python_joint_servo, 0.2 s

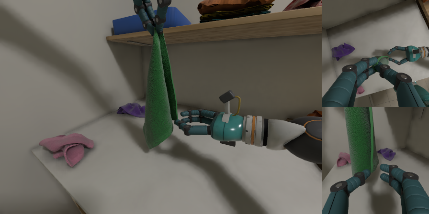R joints 35 19 -32 92 84 -42 37, 473 102 903, 24 95 -23, 97 -24 1, 20, tips 0 -19 146, 12 18 147, -12 18 147. L joints 109 74 -72 115 95 -83 132, 466 184 1144, 39 -6 -92, -39 -91 -11, 0, tips 0 7 146, 12 -3 147, -12 -4 147. Torso joints 482. Base. Head 26 24. Camera 191 40 1072, 82 40 -41, 43 -90 0
right.servo_j([0.619, 0.327, -0.562, 1.606, 1.460, -0.736, 0.642])
right.gripper.move(0.020)
right.move_thumb(0.000, -0.019, 0.146)
right.move_index(0.012, 0.018, 0.147)
right.move_middle(-0.012, 0.018, 0.147)
left.servo_j([1.899, 1.298, -1.263, 2.014, 1.664, -1.451, 2.307])
left.gripper.move(0.000)
left.move_thumb(0.000, 0.007, 0.146)
left.move_index(0.012, -0.003, 0.147)
left.move_middle(-0.012, -0.004, 0.147)
torso.move(0.482)
base.move(0.000, 0.000, 0.000)
head.move(0.450, 0.421)

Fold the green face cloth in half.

right.servo_j([0.637, 0.310, -0.568, 1.584, 1.451, -0.730, 0.646])
left.move_thumb(0.000, -0.005, 0.141)
left.move_index(0.012, 0.006, 0.143)
left.move_middle(-0.012, 0.005, 0.143)
